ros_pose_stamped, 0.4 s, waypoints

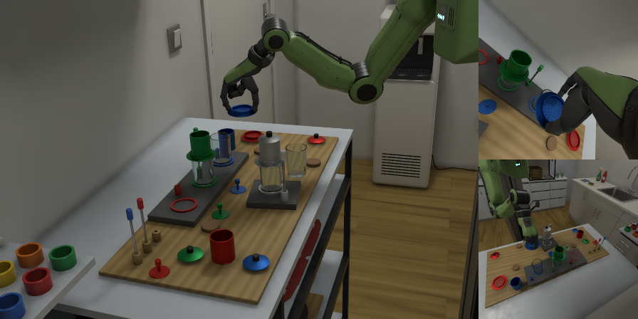R 542 -299 205, -5 -10 -99, 93 -38 -1, 40, tips 15 8 125, 15 82 125, 6 45 65, -10 42 58. Base. Camera 673 1110 709, -8 -90 -42, -99 11 -6
pose: {position: {x: 0.5417, y: -0.2994, z: 0.2047}, orientation: {x: 0.829, y: 0.557, z: -0.046, w: 0.027}}
gripper: {position: 0.0398}
thumb: {thumb_x: 0.0150, thumb_y: 0.0084, thumb_z: 0.1245}
index: {index_x: 0.0151, index_y: 0.0817, index_z: 0.1254}
middle: {middle_x: 0.0065, middle_y: 0.0446, middle_z: 0.0647}
ring: {ring_x: -0.0099, ring_y: 0.0419, ring_z: 0.0578}
base: {forward: 0.0000, left: 0.0000, turn_left: 0.000}

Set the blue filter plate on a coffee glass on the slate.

pose: {position: {x: 0.5977, y: -0.3312, z: 0.1932}, orientation: {x: 0.836, y: 0.546, z: -0.046, w: 0.027}}
gripper: {position: 0.0246}
thumb: {thumb_x: 0.0153, thumb_y: 0.0163, thumb_z: 0.1244}
index: {index_x: 0.0158, index_y: 0.0737, index_z: 0.1247}
middle: {middle_x: 0.0065, middle_y: 0.0447, middle_z: 0.0647}
ring: {ring_x: -0.0098, ring_y: 0.0412, ring_z: 0.0586}
base: {forward: -0.0003, left: 0.0000, turn_left: 0.000}
